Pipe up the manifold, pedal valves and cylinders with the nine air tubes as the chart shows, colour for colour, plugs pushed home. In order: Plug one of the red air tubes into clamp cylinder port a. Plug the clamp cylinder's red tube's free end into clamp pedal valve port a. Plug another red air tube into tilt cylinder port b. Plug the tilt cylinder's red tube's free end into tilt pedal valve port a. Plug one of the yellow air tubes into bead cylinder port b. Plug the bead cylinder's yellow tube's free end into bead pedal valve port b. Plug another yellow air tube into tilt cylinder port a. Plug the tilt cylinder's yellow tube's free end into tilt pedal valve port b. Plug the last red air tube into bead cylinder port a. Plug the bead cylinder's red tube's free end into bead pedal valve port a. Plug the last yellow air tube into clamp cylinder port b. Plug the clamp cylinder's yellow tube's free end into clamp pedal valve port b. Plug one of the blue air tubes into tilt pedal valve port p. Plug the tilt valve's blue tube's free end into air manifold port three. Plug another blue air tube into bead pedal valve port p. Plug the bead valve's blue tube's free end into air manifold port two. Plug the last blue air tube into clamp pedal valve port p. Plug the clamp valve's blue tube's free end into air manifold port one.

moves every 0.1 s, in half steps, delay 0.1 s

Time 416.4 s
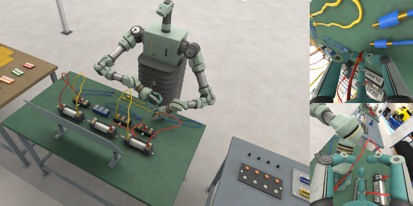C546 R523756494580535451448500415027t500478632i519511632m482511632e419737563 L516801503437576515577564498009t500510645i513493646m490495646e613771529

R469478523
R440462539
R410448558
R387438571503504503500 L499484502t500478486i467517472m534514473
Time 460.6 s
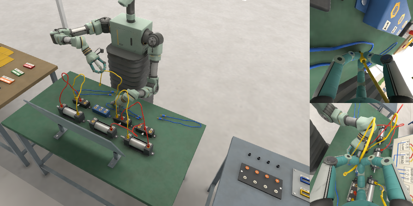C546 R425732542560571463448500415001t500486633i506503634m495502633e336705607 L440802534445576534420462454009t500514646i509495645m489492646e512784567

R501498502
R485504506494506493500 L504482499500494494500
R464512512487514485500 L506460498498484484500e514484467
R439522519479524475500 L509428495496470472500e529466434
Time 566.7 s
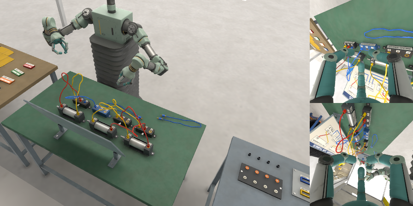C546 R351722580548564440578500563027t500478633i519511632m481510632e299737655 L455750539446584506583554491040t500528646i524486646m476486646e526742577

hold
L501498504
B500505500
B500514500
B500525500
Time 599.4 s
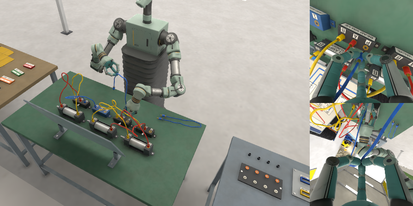C546 R450727531563534430574500567002t500490633i508506632m494505632e398765609 L470787491464592487584538538009t500511644i513495645m489494645e554748526

hold
hold
hold
hold
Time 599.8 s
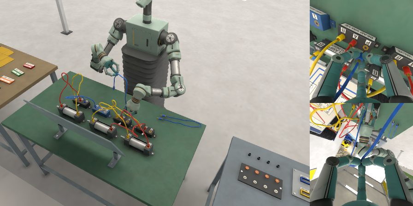C546 R450727531563534430574500567002t500490633i508506632m494505632e398765609 L470787491464592487584538538009t500511644i513495645m489494645e554748526

L498514499501500498500
L497528497503500495500
L495532497505500495500
L498526499
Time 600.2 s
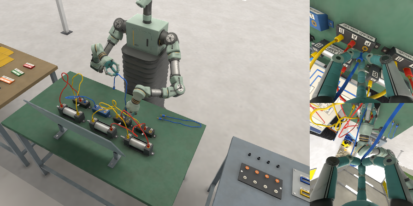C546 R450727531563534430574500567002t500490633i508506632m494505632e398765609 L470789491465593488585536538009t500511644i513495645m489494645e554748526

L500520500
L501516502
L501512504
L501510502
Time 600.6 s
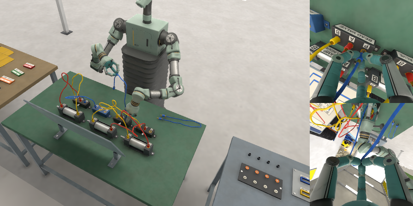C546 R450727531563534430574500567002t500490633i508506632m494505632e398765609 L470793490466594489585535539009t500511644i513495645m489494645e552750526

L501508502
hold
hold
L501504502500500500500
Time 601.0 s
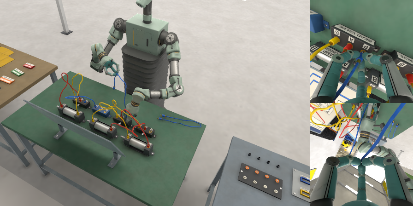C546 R450727531563534430574500567002t500490633i508506632m494505632e398765609 L470794490466593489585535539009t500511644i513495645m489493645e552750527

hold
hold
hold
L501508502
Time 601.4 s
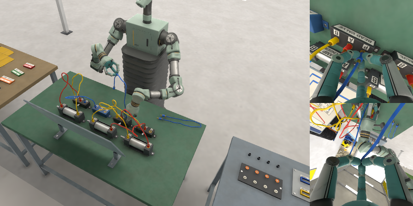C546 R450727531563534430574500567002t500490633i508506632m494505632e398765609 L470794490466593489585535539009t500511644i513495645m489493645e552750527

L503514503
L503520503
L503524503
L503528503
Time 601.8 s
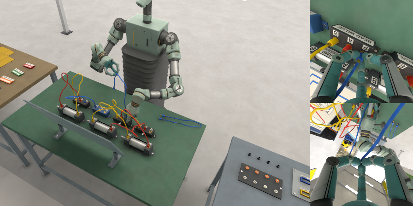C546 R450727531563534430574500567002t500490633i508506632m494505632e398765609 L470795491466593489585536539009t500510644i513495645m489493645e552751527

L503532503
L503532503
L505530503
hold
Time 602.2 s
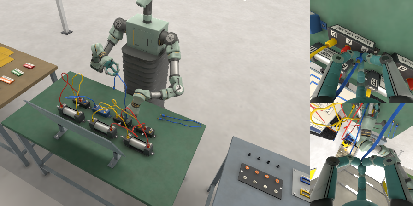C546 R450727531563534430574500567002t500490633i508506632m494505632e398765609 L470796491465593488585537539009t500509643i513495645m490492645e553752528

L503530503
hold
hold
hold
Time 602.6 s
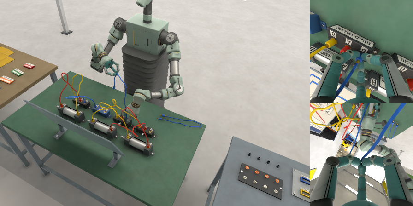C546 R450727531563534430574500567002t500490633i508506632m494505632e398765609 L470797491465593488584537539008t500509643i514495645m490492645e553752528

hold
hold
hold
R514518492500494500500 L503512503t500485491i473513482m524516482
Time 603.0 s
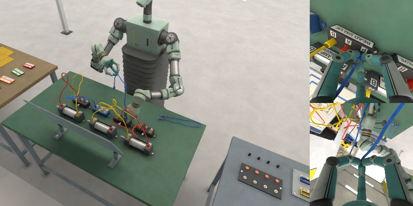C546 R450727531563534430574500567002t500490633i508506632m494505632e399765609 L470797491465593488585537539008t500508642i514497645m490491645e553752528

R531540485500486500500 L501498502t500496498i490503495m509506495
R550562478500478500500 L501496502t500502500i500498500m500501500
R560572477500474500500 L503492503t500503500i501498500m499500500
R566578476500472500500 L510472506t500504501i502497500m498499500
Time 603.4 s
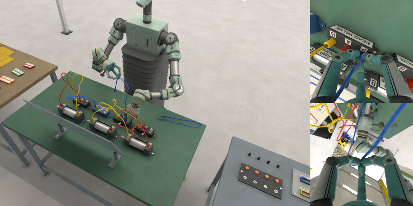C546 R455734529568534435569500572002t500490633i508506632m494505632e401767609 L470797490466593489585536539011t500509642i516496646m489491646e553752528

R566578477500472500500 L524446512t500505501i502497500m497498500
R561576479500474500500 L550418522500500506500t500513503i508492500m489495500e556472491
R553570481500478500500 L577404537503500512500t500513503i508491500m487495500
R540560487500484500500 L599408558505504519500t500511503i506494501m491497501
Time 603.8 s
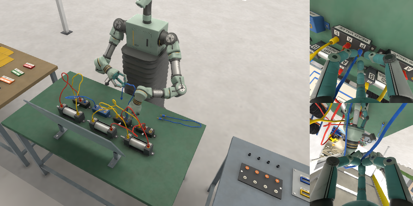C546 R465746525577534446557500582002t500490633i508506632m494505632e407771609 L474789492465593489584537539026t500519644i521490646m482487646e557749527

R527548493500490500500 L607424580505514526500
R516540498500494500500 L574454610500534529500t500503501m498500501
R508536500 L527484634492554529500m500501500e585526560
R502536501e515512510 L485504639485564527500e540548555
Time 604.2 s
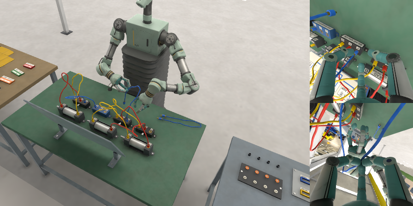C546 R470754523580534451552500585002t500490633i508506632m494505632e411773610 L488778505452587494582547531040t500527646i525486647m475485647e578745531

R499536502 L465514630482564524500t500501500
R496536501 L463516606483554519500
R499534502 L470514581488540516500
R501524502 L481508551492524510500
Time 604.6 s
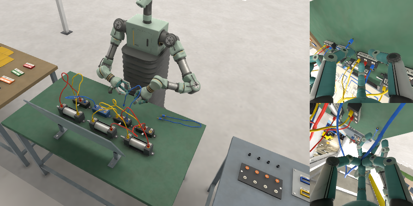C546 R470760523580534451552500585002t500490633i508506632m494505632e413775612 L483780524441581504581559499040t500528646i525486647m475486647e583752539

hold
hold
hold
hold
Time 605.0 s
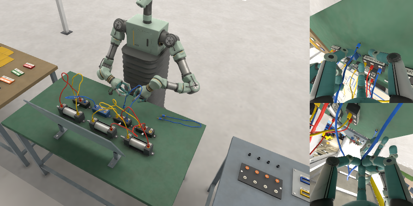C546 R470763523580534451552500585002t500490633i508506632m494505632e414776613 L482781529439579506578562492041t500528646i525486647m475486647e583755541

hold
hold
hold
hold
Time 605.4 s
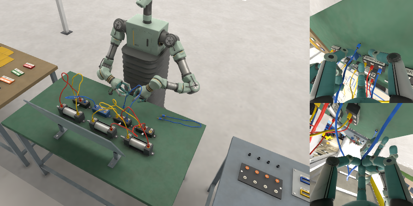C546 R470763523580534451552500585002t500490633i508506632m494505632e414776613 L482781529439579507578562492041t500528646i525486647m475486647e583755541

L481516499502500506500
L460534497506500513500
L435556497511500518500
L422568497512500520500
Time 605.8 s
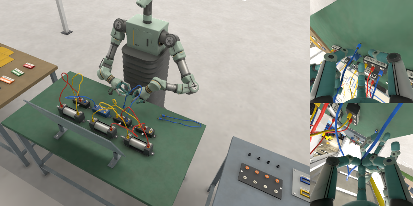C546 R470763523580534451552500585002t500490633i508506632m494505632e414776613 L478784528436576508576565493041t500528646i525486647m475486647e581757543

L421570501509500516500e430570540
L427568506505500511500
L436558509
L447548511
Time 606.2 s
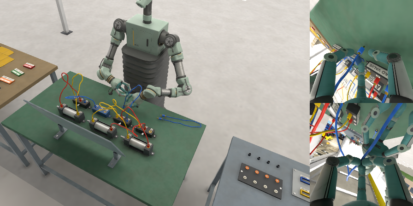C546 R470763523580534451552500585002t500490633i508506632m494505632e414776613 L467794528430570512571571496041t500528646i525486647m475486647e572767548

L465530510
hold
hold
L499500502
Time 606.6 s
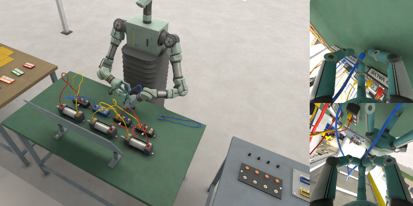C546 R470763523580534451552500585002t500490633i508506632m494505632e414776613 L461800529429570512570571496041t500528646i525486647m475486647e565772551

hold
hold
hold
hold
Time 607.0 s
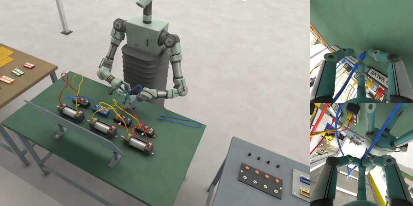C546 R470763523580534451552500585002t500490633i508506632m494505632e414776613 L460801529429570512570571496041t500528646i525486647m475486647e565772551

hold
L500498500t500495500i495502500m504502500
L500498500501500502500
Lt500495500i495503500m504502500
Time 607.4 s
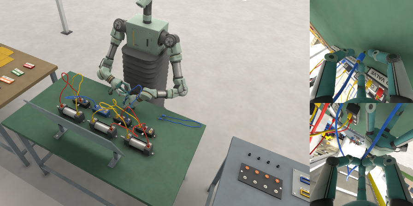C546 R470763523580534451552500585002t500490633i508506632m494505632e414776613 L460801529429570512570571496039t500527646i524486647m476486647e565772551

L500498500t500495500i495503500m504502500
Lt500495500i496503500m504502500
Lt500495500i495503500m504503500
Lt500495500i495503500m504503500
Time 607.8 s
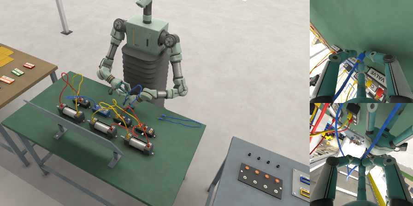C546 R470763523580534451552500585002t500490633i508506632m494505632e414776613 L460801529429569512569572497026t500520646i518490647m481489647e565772551

Lt500495500i495503500m505503500
Lt500495500i495503500m505502500
Lt500495500i495503500m505502500
Lt500499500i497501499m503501499
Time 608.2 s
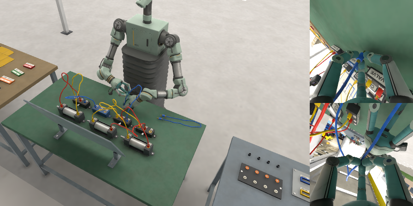C546 R470763523580534451552500585002t500490633i508506632m494505632e414776613 L460801529429569512569572497015t500514647i513493648m485492647e565772551

Lt500490494i484509490m515509490
Lt500480487i473515478m527516479
Lt500474482i466519470m534519471
Li467517472m533517473
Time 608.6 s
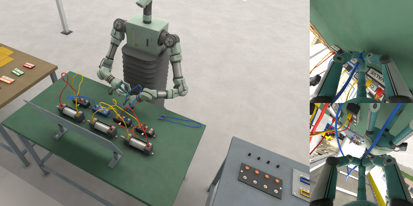C546 R470763523580534451552500585002t500490633i508506632m494505632e414776613 L460801529429569512569572497010t500512646i512494646m487494646e565772551

Lt500476484
Lt500477485
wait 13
Li467516472m534516473
hold
hold
hold
hold
hold
hold
hold
hold
Rt500503497i498497497m501498498
Rt500497498i503500499m495501499
Rt500494499i507502500m492503500
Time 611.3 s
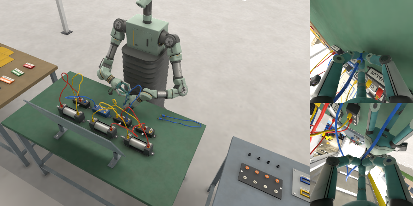C546 R470763523580534451552500585002t500490633i508506632m494505632e414776613 L460801529429569512569572497009t500511645i511494646m487493646e565772551

Rt500494500i507503501m491503502
Rm494503502
Li466515472m534515473
hold
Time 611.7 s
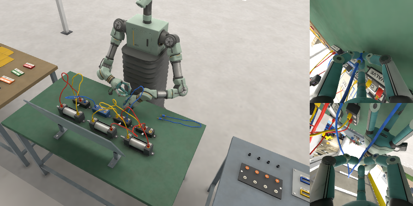C546 R470763523580534451552500585016t500484633i514508632m486508632e414776613 L460801529429569512569572497009t500511645i511494646m487493646e565772551

hold
hold
R499494504
R497478505
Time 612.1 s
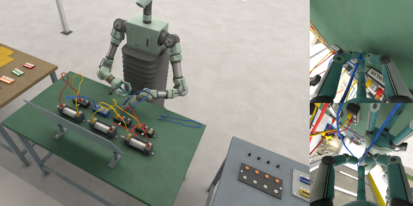C546 R470763523580534451552500585018t500483633i515508633m485508633e414776613 L460801529429569512569572497009t500510645i511494646m487493646e565772551

R493458506
R491438507
R490430509
R492432508 Lt500478486m535516472
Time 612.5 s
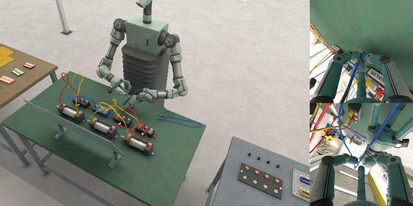C546 R469758523580534451552500585018t500483633i515509633m485509633e412775611 L460801529429569512569572497009t500510645i511494646m487493646e565772551

R494444508
R495462505
hold
hold
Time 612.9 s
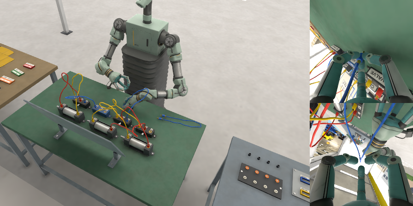C546 R468749524580534451552500585018t500483633i515509633m485509633e409771608 L460801529429569512569572497009t500510645i511494646m487493646e565772551

hold
hold
hold
Rt500492500i507504500m493504500
Rt500484501i514508501m486508501
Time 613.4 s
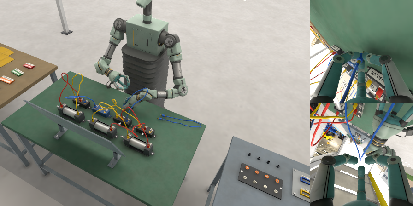C546 R468748524580534451552500585018t500483633i515509633m485509633e409771608 L460801529429569512569572497009t500510645i511494646m487493646e565772551

Rt500482506i520512511m480512511
Rt500477513i520511512m480511512 Lt500479487m535515473
Rt500473512i521512510m479512510
Rt500474507i524514505m476514505
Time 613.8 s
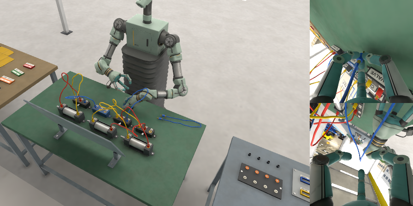C546 R468748524580534451552500585061t500463640i534520642m466520642e409771608 L460801529429569512569572497009t500510645i511494646m487493646e565772551

Rt500472502i525515502m475515502
Rt500477500i520512501m479512501
Ri516509499m485509499
Rt500494500
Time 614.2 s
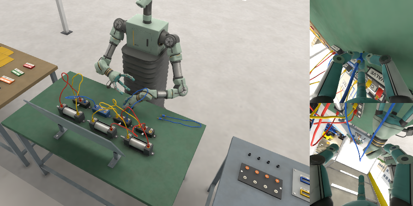C546 R468748524580534451552500585129t500427647i562536647m437536647e409771608 L460801529429569512569572497009t500510645i511494646m487493646e565772551

Rt500495499
hold
R492492508
R474486520
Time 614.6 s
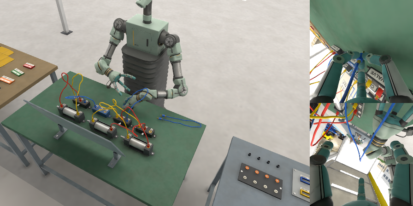C546 R468748524580534451552500585142t500419647i571541646m429541646e409771608 L460801529429569512569572497009t500510645i511494646m487493646e565772551

R453476532e469492517 Lt500480487i465515471m535515471
R437470542
R433470543
R440472539
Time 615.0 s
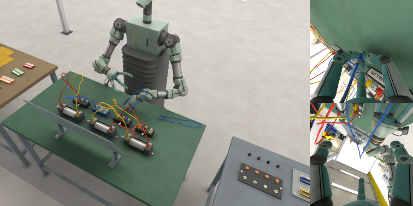C546 R463746527580534451552500585142t500418646i571541646m429541646e405770610 L460801529429569512569572497009t500510645i511494646m487493646e565772551

R456480529
hold
R490492509
hold
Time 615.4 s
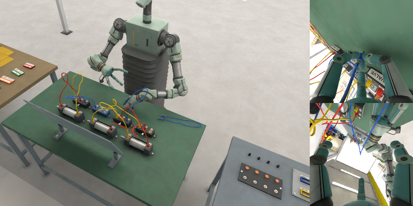C546 R454743533580534451552500585142t500418646i571541646m429541646e399768614 L460801529429569512569572497009t500511645i511494646m487493646e565772551

hold
hold
R478482517t500506500i496497500m504498500 L501470502499498498500
R448466531501502504500t500514500i489494500m511494500 L495444504501496496500
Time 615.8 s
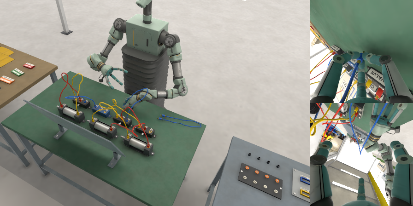C546 R454742533580534451552500585142t500418646i571541646m430541646e399768614 L460801529429569512569572497009t500511645i511494646m487493646e565772551

R411452547506508507500t500513500i489494500m510494500 L477414506503486489500
R384448559510512512500t500510500i490494500m510494500e416450542 L453404509507472479500e430466436
R363452567514518515500t500506500i490494500m510494500 L425418514508456471500e387468436
R351454570515520517500t500504500i490494500m510494500 L405440516509442464500e350468444
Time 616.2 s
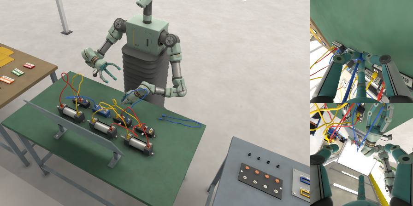C546 R440736539577539449556499583118t500433647i558533647m442534647e390763618 L456789529433574508574567505009t500511645i511494646m487493646e562768545

R346456572517522518500t500504500i490494500m510494500 L395462517508432461500t500480488m535514472e324466455
R346456572516524519500t500506500i490494500m510494500 L387472513504426462500e310460472
R347456571516524519500t500508500i489494500m510494500 L382482500501422465500
R349456571516524519500t500509500i489494498m510494498 L379490482498424469500
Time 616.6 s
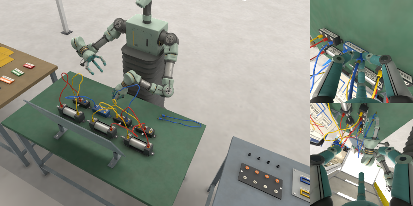C546 R418731549567549445564498576098t500438647i547527647m453527647e375752629 L442784531447585493580552531009t500510645i511494646m487493646e537763537

R361458568516522519500t500509500i490494494m510494494 L389500458497438476500
R373462560513522517500t500509500i490494490m510494490 L403510442496452485500
R401468548512518513500t500508500i489494488m511494488e466438557 L427516439497468490500
R427474537507514510500t500512494i490494491m510494491 L450516447498480494500
